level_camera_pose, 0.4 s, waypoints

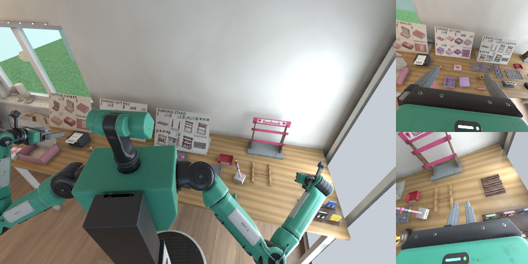R 535 883 650, 8 68 73, 96 14 -24, 15. L -713 607 725, 26 53 81, 95 0 -31, 110. Base. Camera 1096, -1 65 76, 100 2 0
R634721413508568573596514476015 L322652431526553581595500469110 B500500500

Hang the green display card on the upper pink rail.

R639722398516575564597500475015
